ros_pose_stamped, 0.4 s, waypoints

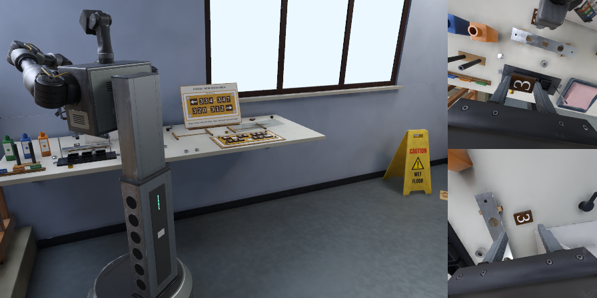R 630 -192 80, -1 0 -100, 81 -59 -1, 63. L 506 -72 235, 0 0 -100, -59 -81 0, 47. Base. Camera -1082 958 646, 47 -81 -34, -87 -50 -1
right_pose: {position: {x: 0.6298, y: -0.1918, z: 0.0802}, orientation: {x: -0.891, y: -0.454, z: 0.007, w: 0.003}}
right_gripper: {position: 0.0627}
left_pose: {position: {x: 0.5056, y: -0.0722, z: 0.2347}, orientation: {x: 0.951, y: -0.308, z: 0.002, w: 0.001}}
left_gripper: {position: 0.0467}
base: {forward: 0.0000, left: 0.0000, turn_left: 0.000}

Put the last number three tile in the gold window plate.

right_pose: {position: {x: 0.6392, y: -0.1852, z: 0.0587}, orientation: {x: -0.884, y: -0.468, z: 0.001, w: 0.002}}
left_pose: {position: {x: 0.5058, y: -0.0731, z: 0.2425}, orientation: {x: 0.953, y: -0.304, z: -0.002, w: 0.002}}
left_gripper: {position: 0.0367}
